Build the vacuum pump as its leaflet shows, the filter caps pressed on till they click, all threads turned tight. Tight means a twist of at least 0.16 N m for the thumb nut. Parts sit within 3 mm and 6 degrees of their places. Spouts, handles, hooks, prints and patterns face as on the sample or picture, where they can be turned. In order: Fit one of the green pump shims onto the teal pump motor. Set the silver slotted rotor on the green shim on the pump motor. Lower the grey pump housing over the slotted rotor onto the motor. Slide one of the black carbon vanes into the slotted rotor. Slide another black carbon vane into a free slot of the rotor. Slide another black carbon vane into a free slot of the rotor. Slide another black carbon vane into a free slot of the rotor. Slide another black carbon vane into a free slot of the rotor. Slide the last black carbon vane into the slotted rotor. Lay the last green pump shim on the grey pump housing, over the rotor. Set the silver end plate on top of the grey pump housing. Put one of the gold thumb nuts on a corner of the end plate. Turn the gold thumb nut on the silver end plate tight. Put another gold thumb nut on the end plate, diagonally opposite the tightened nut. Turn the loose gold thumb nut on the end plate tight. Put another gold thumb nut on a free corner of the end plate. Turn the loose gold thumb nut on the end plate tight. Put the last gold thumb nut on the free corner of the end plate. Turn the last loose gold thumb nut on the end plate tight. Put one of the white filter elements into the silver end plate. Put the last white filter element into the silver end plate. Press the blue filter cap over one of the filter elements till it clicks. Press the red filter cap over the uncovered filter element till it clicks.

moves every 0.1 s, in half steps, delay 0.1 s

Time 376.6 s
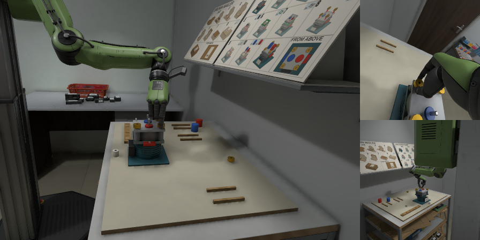C517 R490556420504600500496500400009t511530624i515562625m506545563r489543556e415502433

R496498504500502500500
hold
Rt509516495i502486495
Rt503505499i500495499
R498498502500500500500t500499500i500501500
Rt501498500i500502500
R498498502500498502500t501497500i500503500
R500498504499488508500t501496500i500504500
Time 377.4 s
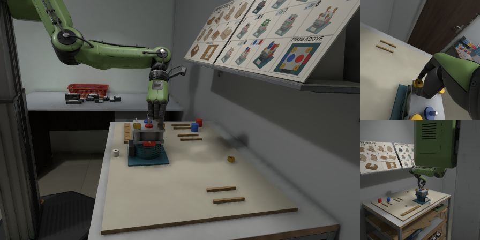C517 R490556420504600500497500400013t511527624i516565625m506545563r489543556e415502433

R500498504500476514500t500497500
R502500502498468516500t501498500m500499503r500499502
R502500500498466514500t502500500i499501500m500500506r501498506
R502500500497466512500t503500501m500500506r501497507
R502498502497466512500i500501500m500500506r500499506
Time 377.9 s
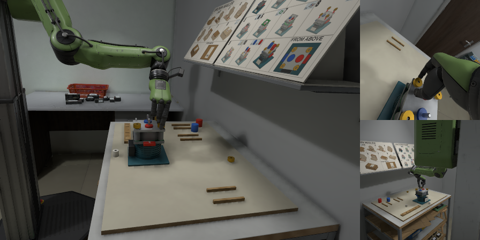C517 R489556420491600498525500403017t513524624i515568625m507544568r490541561e414502432

R502500502497466512500m500499505r500500504
R504500502495466509500t501500500
R504500502495470507500m500500502
R502500502495476507500
R500500502498486504500m500500501
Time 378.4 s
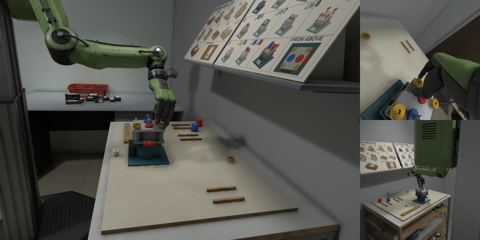C517 R490556420483598490553500415017t515524625i515569625m507543573r490541565e412502430

hold
Rr500499501
hold
Rt501505500i500496500
Ri500495500
R498500500t500505500i500495500
Rt500505500i499500500
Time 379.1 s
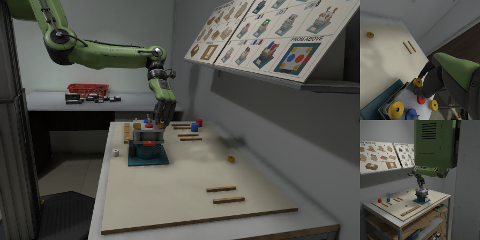C517 R490556421484598489553500415011t515528625i515566626m507543574r490540566e411502429

hold
Rt500504499i500493499
R500500500500502500500t501513495i503482495m500500498r500500498
R500502498502508498500t502521492i504475491m500500497r500500497
R500502498502518496500t502522492i504476491m500500497r500500497
R500500500505524494500t503525491i504475490m500500497r500500497
